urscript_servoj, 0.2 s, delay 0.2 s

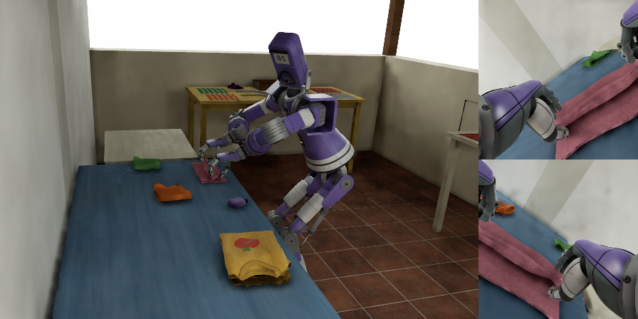R joints 77 45 -77 129 -4 -83 81, 507 -100 834, 39 0 -92, 92 -1 39, 37, tips 15 21 124, 21 73 125, 4 73 125, -13 72 122. L joints 120 39 -125 129 4 -82 116, 507 101 835, 40 0 -92, -92 0 -40, 37, tips 15 -21 125, 21 -73 125, 4 -72 126, -12 -72 121. Torso joints 371. Base. Camera 946 1940 1560, -27 -91 -32, -96 27 5
servoj([1.3461, 0.7809, -1.3436, 2.2446, -0.0772, -1.4454, 1.4213]) # right
rq_move(157) # right
set_thumb([0.015, 0.021, 0.124]) # right
set_index([0.021, 0.073, 0.125]) # right
set_middle([0.004, 0.073, 0.125]) # right
set_ring([-0.013, 0.072, 0.122]) # right
servoj([2.0863, 0.6811, -2.1782, 2.2491, 0.0778, -1.4334, 2.0229]) # left
rq_move(157) # left
set_thumb([0.015, -0.021, 0.125]) # left
set_index([0.021, -0.073, 0.125]) # left
set_middle([0.004, -0.072, 0.126]) # left
set_ring([-0.012, -0.072, 0.121]) # left
set_torso([0.371])
set_base([0.000, 0.000, 0.0000])

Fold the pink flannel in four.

servoj([1.3541, 0.7736, -1.3377, 2.2387, -0.0583, -1.4500, 1.4110]) # right
rq_move(158) # right
set_ring([-0.013, 0.073, 0.122]) # right
servoj([2.0976, 0.6811, -2.1669, 2.2442, 0.1139, -1.4177, 2.0075]) # left
set_thumb([0.015, -0.021, 0.124]) # left
set_middle([0.004, -0.073, 0.126]) # left
set_ring([-0.013, -0.073, 0.121]) # left
set_base([0.000, 0.000, -0.0001])
